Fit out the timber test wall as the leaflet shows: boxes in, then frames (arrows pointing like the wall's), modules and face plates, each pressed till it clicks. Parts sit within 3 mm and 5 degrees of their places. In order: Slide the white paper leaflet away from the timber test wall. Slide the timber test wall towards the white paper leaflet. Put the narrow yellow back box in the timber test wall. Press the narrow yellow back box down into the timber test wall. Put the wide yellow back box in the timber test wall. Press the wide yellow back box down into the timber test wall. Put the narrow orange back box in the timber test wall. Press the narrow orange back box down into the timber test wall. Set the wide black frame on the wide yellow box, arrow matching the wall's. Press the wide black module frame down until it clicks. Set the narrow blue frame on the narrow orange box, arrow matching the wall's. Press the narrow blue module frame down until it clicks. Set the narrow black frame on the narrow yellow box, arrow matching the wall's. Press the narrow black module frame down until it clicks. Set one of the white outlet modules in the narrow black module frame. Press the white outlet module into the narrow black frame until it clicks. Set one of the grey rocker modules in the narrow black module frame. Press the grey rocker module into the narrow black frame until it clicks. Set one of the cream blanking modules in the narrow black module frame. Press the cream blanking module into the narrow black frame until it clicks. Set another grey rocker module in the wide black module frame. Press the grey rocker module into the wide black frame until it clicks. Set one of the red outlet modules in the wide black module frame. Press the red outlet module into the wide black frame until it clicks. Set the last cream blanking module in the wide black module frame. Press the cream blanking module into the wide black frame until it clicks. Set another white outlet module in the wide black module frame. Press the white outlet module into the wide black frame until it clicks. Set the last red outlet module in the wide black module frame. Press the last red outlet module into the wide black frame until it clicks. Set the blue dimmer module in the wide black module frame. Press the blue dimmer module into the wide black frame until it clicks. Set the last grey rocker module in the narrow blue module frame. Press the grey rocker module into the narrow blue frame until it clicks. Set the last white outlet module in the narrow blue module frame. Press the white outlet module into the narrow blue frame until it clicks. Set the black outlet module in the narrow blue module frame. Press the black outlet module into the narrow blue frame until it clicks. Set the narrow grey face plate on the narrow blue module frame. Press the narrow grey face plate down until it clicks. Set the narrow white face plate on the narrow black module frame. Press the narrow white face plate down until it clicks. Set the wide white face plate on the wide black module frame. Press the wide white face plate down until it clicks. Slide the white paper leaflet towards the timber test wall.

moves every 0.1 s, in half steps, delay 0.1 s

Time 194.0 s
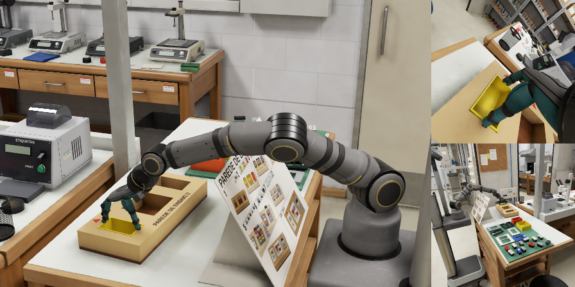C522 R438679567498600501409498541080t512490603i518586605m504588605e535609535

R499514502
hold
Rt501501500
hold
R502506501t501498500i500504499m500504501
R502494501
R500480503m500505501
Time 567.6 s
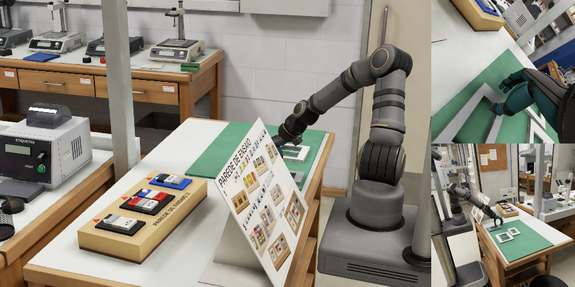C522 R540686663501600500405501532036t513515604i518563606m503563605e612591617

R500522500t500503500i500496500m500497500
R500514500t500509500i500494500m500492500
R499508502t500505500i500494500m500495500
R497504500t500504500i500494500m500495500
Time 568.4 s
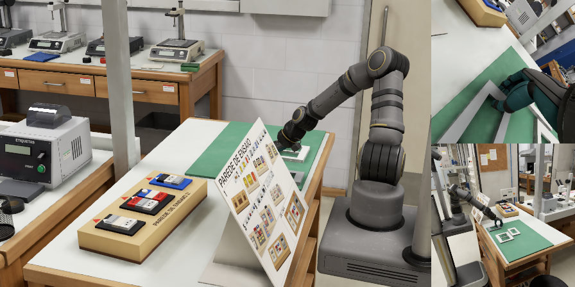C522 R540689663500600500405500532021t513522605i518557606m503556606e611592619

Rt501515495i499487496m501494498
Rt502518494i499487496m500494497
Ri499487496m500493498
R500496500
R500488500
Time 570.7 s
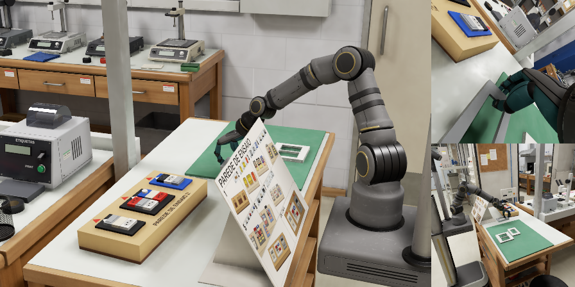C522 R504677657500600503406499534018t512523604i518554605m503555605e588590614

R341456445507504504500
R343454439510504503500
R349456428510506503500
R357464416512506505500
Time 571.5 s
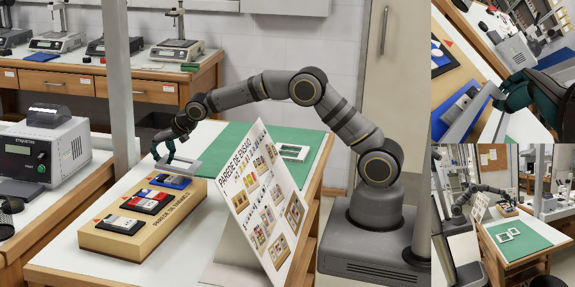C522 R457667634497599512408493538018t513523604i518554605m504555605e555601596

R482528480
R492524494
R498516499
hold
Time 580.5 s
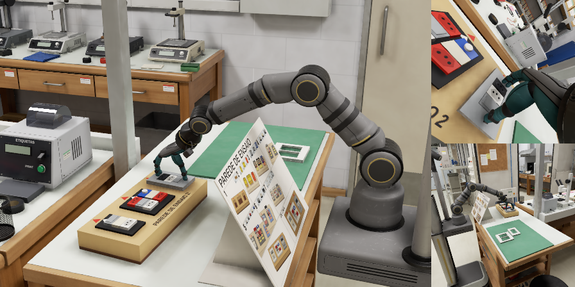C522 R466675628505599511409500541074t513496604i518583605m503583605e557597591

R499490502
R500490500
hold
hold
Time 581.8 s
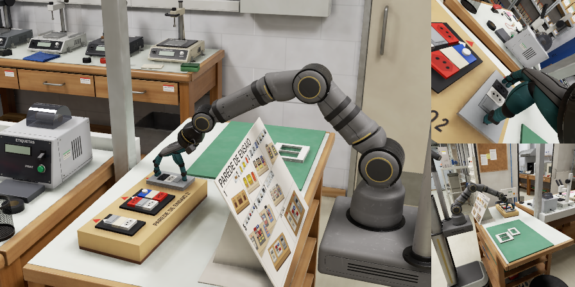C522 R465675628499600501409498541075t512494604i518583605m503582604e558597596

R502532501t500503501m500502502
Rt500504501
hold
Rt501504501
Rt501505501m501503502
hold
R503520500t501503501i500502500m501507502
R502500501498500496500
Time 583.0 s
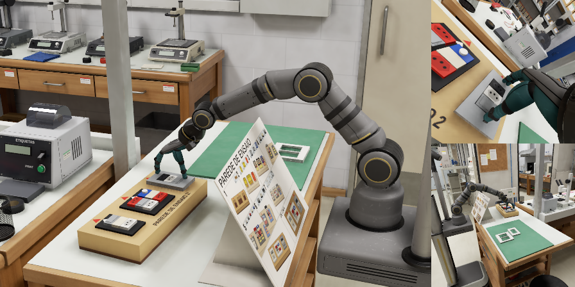C522 R467671631500600500410500543075t514498605i518583605m504587606e561595596

R584496605500540500500i500488500m500491499
R596510625500552500500t499508499i500490500m500491499
R603518633500564500500t500510500i500493500m500488500
R606520636500570500500t500506500m500488500
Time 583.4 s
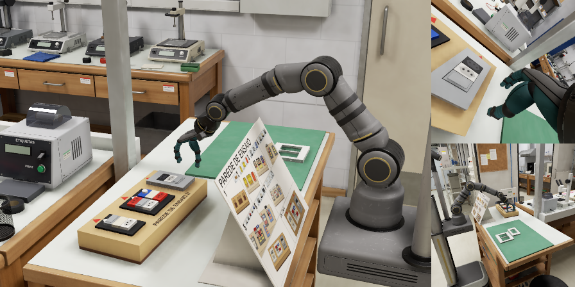C522 R480671646500600500421500561052t512508604i518570605m504575605e564593597

R608520637500576500500t500505500i500495500m500495500
R608520637500580500500t500503500m500495500
R606520639501582498500t501516497i500489498m500495498
R606520639501582498500t500501500i500499500m500498500e470536527
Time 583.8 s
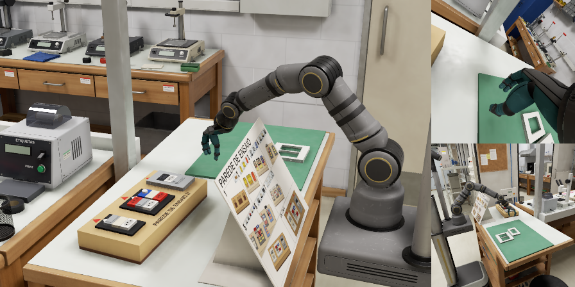C522 R500675671499600499458500591033t513517604i518562605m504564605e563594598

R606522639501582498500t500498500m500499500
R606522639501580498500
R608522637501576498500
R608522637501570498500
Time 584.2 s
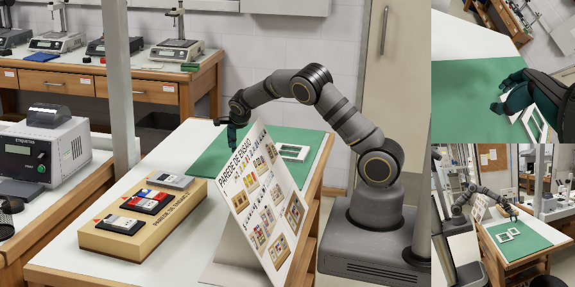C522 R515678690500600499496501600034t513516604i518563605m504563605e559599603

R601520629503560500500
R590518615502548501500
R570516588502534501500
R552512563500522500500
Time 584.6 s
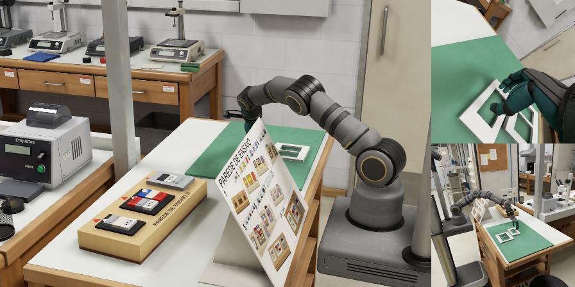C522 R532682712500600499531501595035t513515604i518563605m504563605e558613618

R532510539
R519506524501506498500
R510506513
R505502507
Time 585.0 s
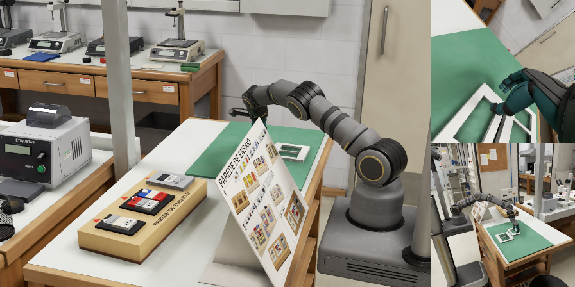C522 R537683717500600499536500593035t513515604i518563605m504563605e560617621

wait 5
R498500499
hold
hold
R498506499499502502500
R498516499
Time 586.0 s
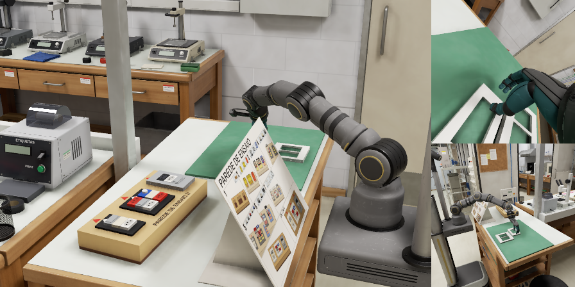C522 R537683717500600500537500593035t513515604i518563605m504563605e559617622

R498526499
R500530500
R500526500
R500520500t500502500i500497500m500498500
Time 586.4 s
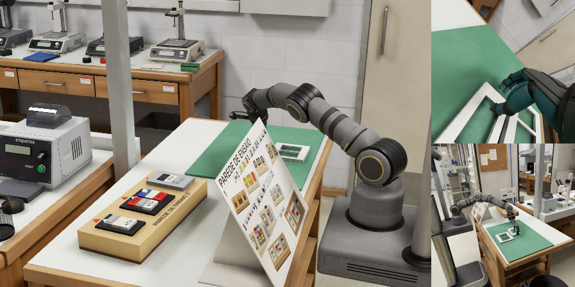C522 R537687717500600499537501593035t513515604i518563605m504563605e559619622

R500514500t500508500i500495500m500492500
R500508500t500509500i500495500m500495500
R500504500t500504500i500494500m500495500
Rt500503500i500494500m500496500
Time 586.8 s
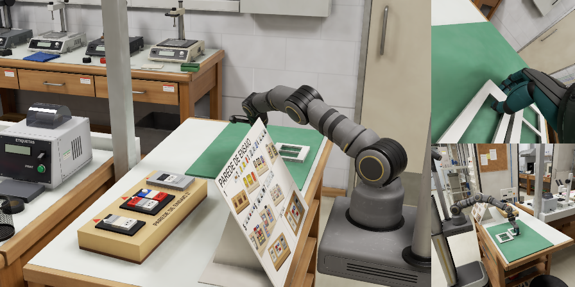C522 R537690717500600499537501593024t513521604i518559605m504558605e559620623

Ri500497500m500499500
Rt501510498i500494498m500498499
Rt502517495i500490496m500496498
Rt502517494i499489496m500495498
Rt501518494i499488497m500493498
hold
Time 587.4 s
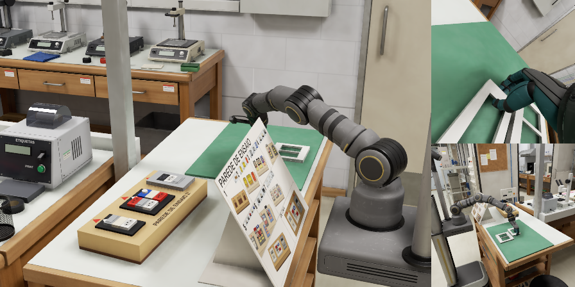C522 R537690717500600500537501593018t513525604i518556605m504556605e559620623

R500494500t501517495
R500486500i500488496
R500470500
R500452500
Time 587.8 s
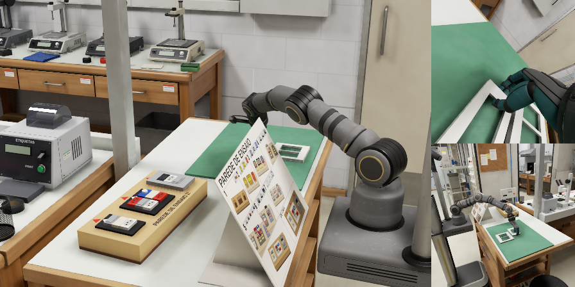C522 R537689717500600499537501593018t513524604i518555605m503556605e559619623

R500434500
R500422500
R500416500
R500418500
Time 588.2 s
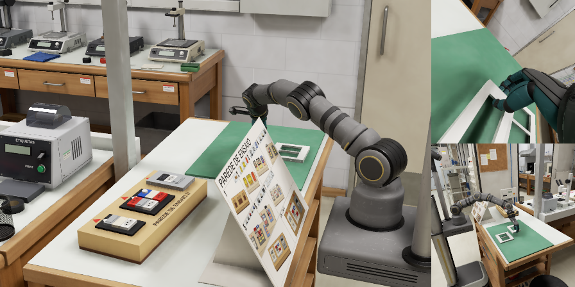C522 R537679717500600500537500593018t512524604i518555605m503556605e561615621

R500432500
R500448500
R501468498
hold
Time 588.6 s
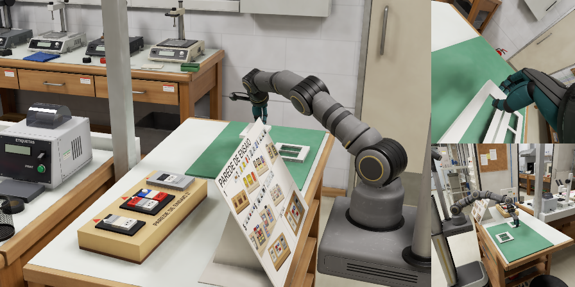C522 R537669717500600500537501593018t512524604i518555605m503556605e562613621

hold
R500500500
hold
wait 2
B500501500
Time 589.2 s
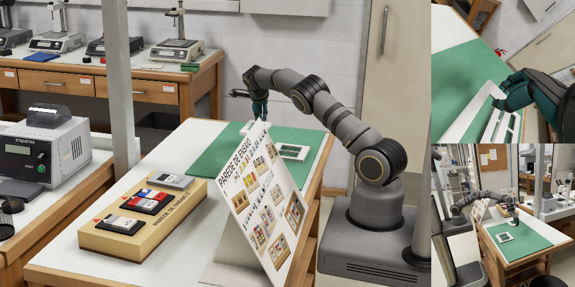C522 R537667717500600499537501593018t512524604i518555605m503556605e562612621

B500508500
Rt502519494i499490497 B500522500
B500538501
B500552501
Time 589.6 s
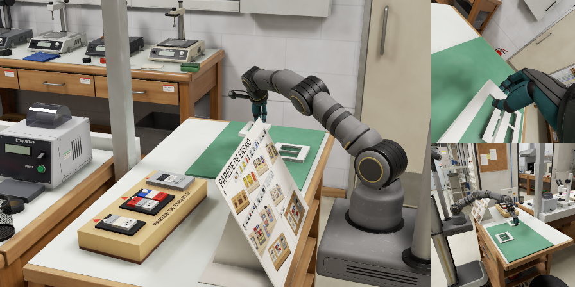C522 R534667711500600499537501593018t513524604i517555605m503556605e560612614

B500560501
B500563501
B500560502
B500553501
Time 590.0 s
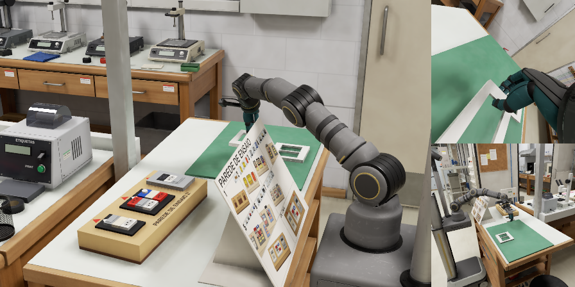C522 R527667690500600499537501593018t513524604i517555605m503556605e553612597

B500540501
B500524500
hold
hold
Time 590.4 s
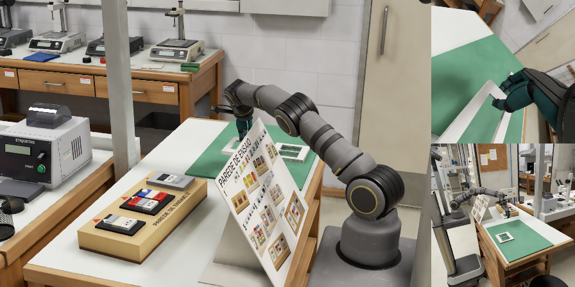C522 R521667676500600500537500593018t513524604i517555605m503556605e548612581

hold
hold
hold
hold
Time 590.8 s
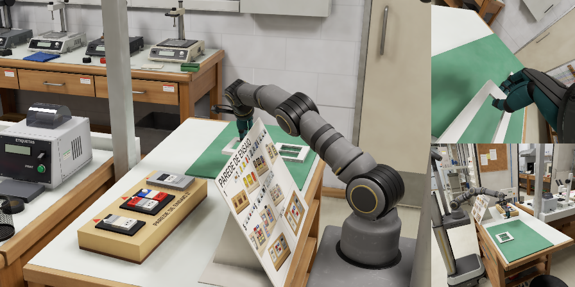C522 R522667677500600499537501593018t513524604i517555605m503556605e548612581

hold
R486500483500496500500
R466498462500490500500
R437498428501482498500
R415496402501472498500
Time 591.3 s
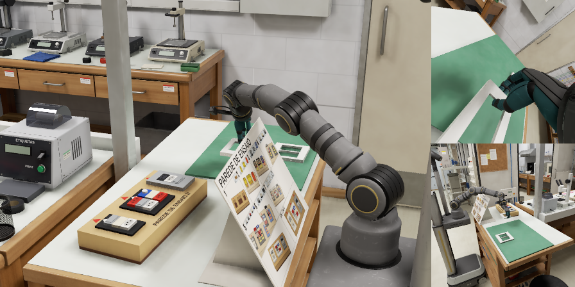C522 R517667672500600500533500594018t513524604i517555605m503556605e546609577

R397498382501462496500
R390498372501456496500
R386498368501450496500
R384498367503446497500
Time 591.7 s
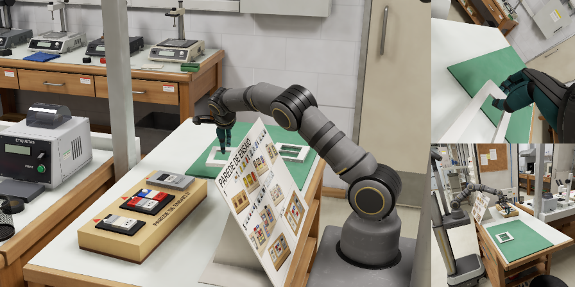C522 R503667656502600501514499599018t513524604i517555605m503556605e544603567

R384498367503440497500
R384498367504438495500
R386498368505436497500
R384498367505434497500
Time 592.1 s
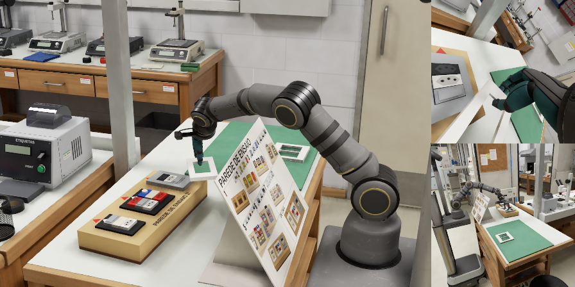C522 R481666632503600505477496597018t513524604i517555605m503556605e543597553

R387500366504434498500
R387498366504434498500
R387498366506436499500
R386498368506438499500
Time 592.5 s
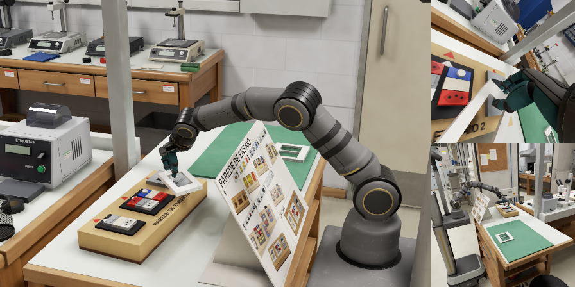C522 R465666613503600508447494585018t513524604i517555605m503556605e543596549

R386498368504440501500
R387498369504444501500
R387498369503448503500
R389498370503452503500
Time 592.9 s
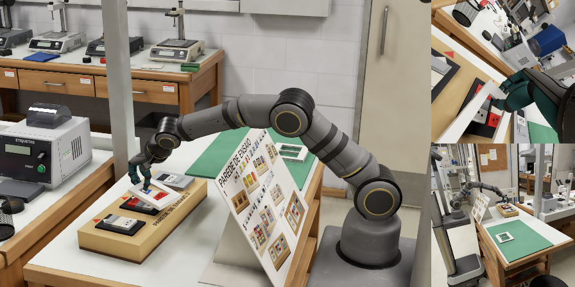C522 R444666589499599512420492560018t513524604i517555605m503556605e538600545

R400502385502462501500
R416508403502470501500
R442518435502482501500
R466526459
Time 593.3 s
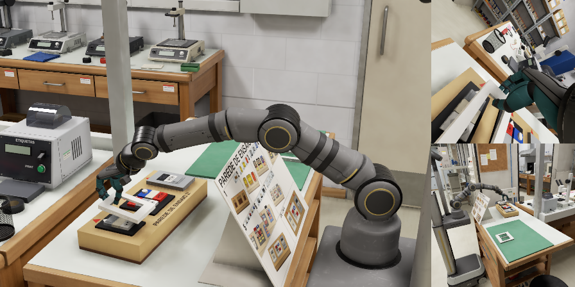C522 R430667574497599513411491545018t513524604i517555605m503556605e533607544

R486526483
R495518496499498502500
R499510502
hold
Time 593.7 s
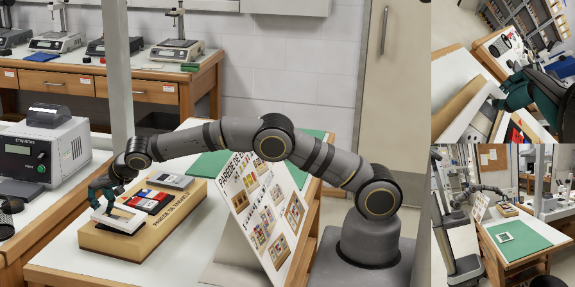C522 R427671570496599513410491542018t513524604i517555605m503556605e530612543

hold
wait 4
R503498503
hold
Rt501518493i500490497
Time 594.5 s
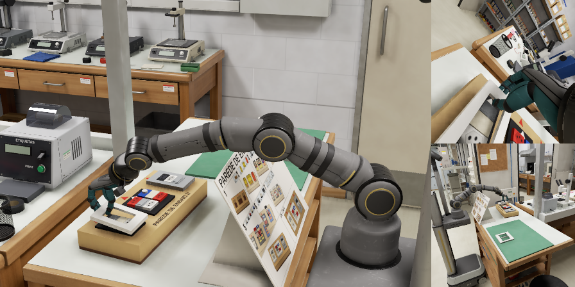C522 R427671570496599513410491542018t513524604i517555605m503556605e530612543

hold
hold
R503502500502496501500
R506506499502494501500
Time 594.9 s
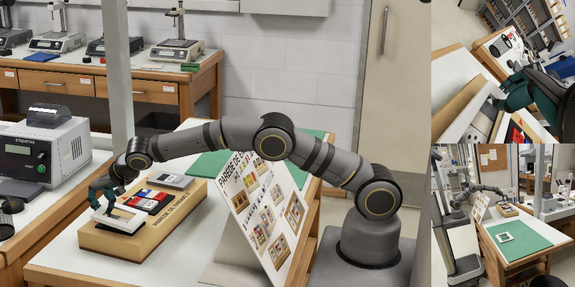C522 R427671570495599513410490542018t513525604i517555605m503556605e530611543

R506510499502494501500
R502512501
R500510503500498500500
R500508503
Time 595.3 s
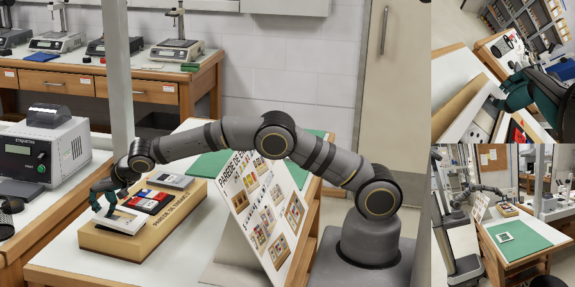C522 R427673570495599513409490539018t513525604i517555605m503556605e530611543

R500504503
R501502506
R499500507499500502500
R499500507496500502500
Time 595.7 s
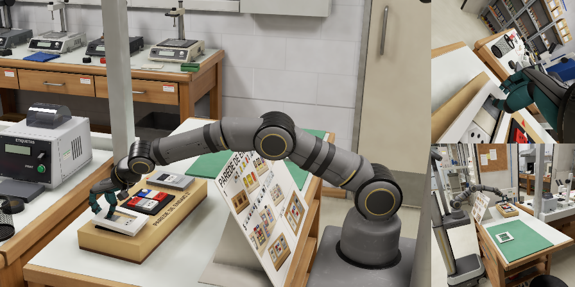C522 R427673570494599513408490539018t513525604i517555605m503556605e530611543

R501500506492500504500
R502502504489500504500
R502502504488498505500
R502502504489498504500
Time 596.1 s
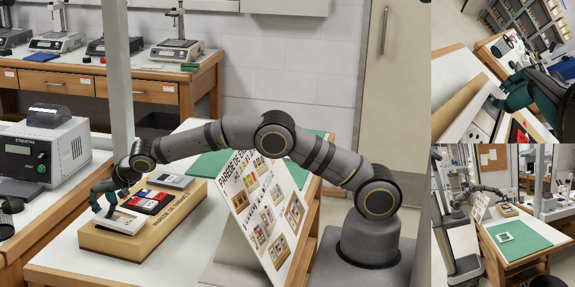C522 R427674571492599508409489539018t513525604i517556605m503556605e531610545

hold
R500502503496500502500t501517494m500492497
hold
hold
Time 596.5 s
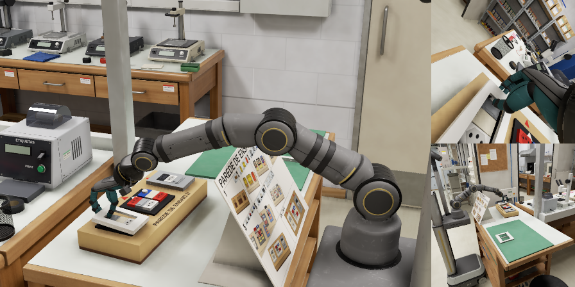C522 R427674571491599505409489539018t513525604i517556605m503556605e531610547

hold
R501498498504500501500
R501494496509500502500
R502494494512502502500
R501496496510502503500
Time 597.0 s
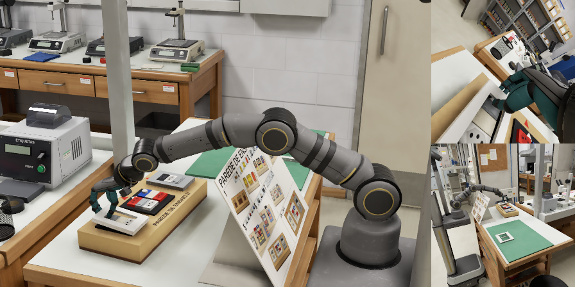C522 R427673571490599508409487539018t512525604i517556605m503556605e532609545

R500498500
R500500503500500503500
R501500506495500503500
R501500506492498504500
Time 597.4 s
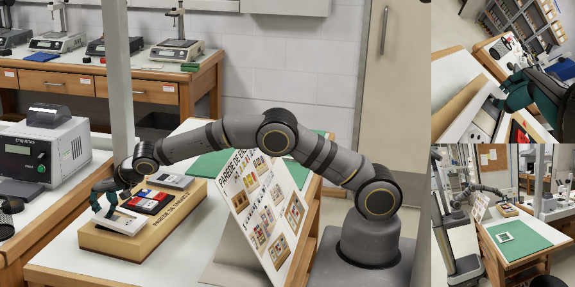C522 R427673571489599510409485539018t512525604i517556605m503556605e532609543

hold
hold
R500496503499500502500
hold
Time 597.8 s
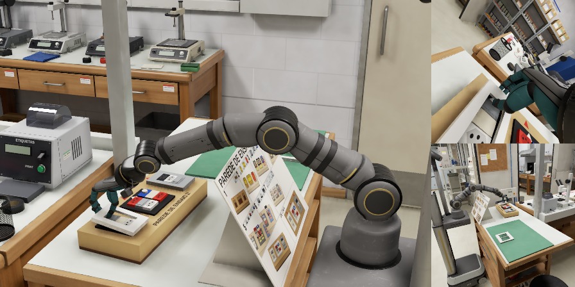C522 R427673571487599508409485539018t512525604i517556605m503556605e532609545

hold
hold
R502500501499500502500
hold
R502502501499500504500
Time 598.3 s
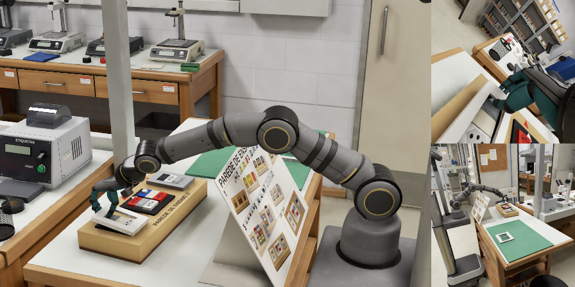C522 R427673571486599507409485539018t512525604i517556605m503556605e532608545

hold
hold
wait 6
Rt500509498i500495499m500496499
Rt500499500i500499500m500499500
